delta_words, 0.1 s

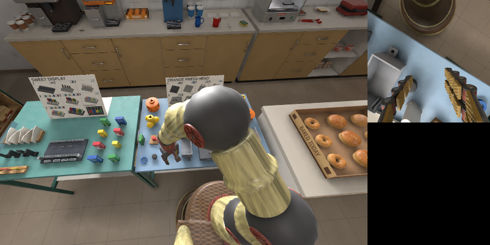R -71 843 283, 1 100 1, -79 2 -62, 66. Base. Camera 933, 0 84 54, 100 0 0

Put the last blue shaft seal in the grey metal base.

R left 54 down 8 away 9 ccw 9 tipleft 1
